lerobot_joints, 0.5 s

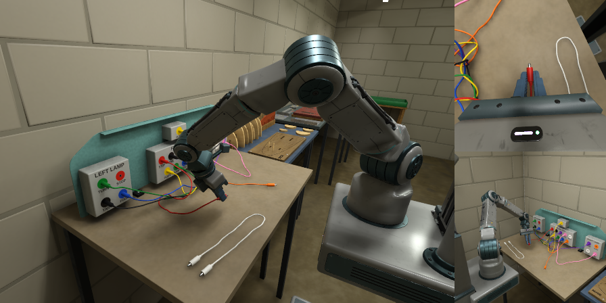R joints -58 52 -47 100 15 62 121, 490 127 68, -20 -46 -87, -92 39 0, 12. Torso joints 555. Base. Camera 173 723 492, 42 -83 -37, -88 -46 4
{"j1.pos": -58.3, "j2.pos": 52.2, "j3.pos": -46.8, "j4.pos": 100.4, "j5.pos": 15.3, "j6.pos": 61.6, "j7.pos": 121.4, "grip.pos": 11, "t1.pos": 555.0, "forward.pos": 0.0, "left.pos": 0.0, "turn_left.pos": 0.0}

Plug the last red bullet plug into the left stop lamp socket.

{"j1.pos": -60.7, "j2.pos": 47.4, "j3.pos": -43.4, "j4.pos": 96.7, "j5.pos": 1.4, "j6.pos": 50.8, "j7.pos": 98.7, "grip.pos": 0, "t1.pos": 555.1, "forward.pos": 0.1, "left.pos": 0.0, "turn_left.pos": 0.0}
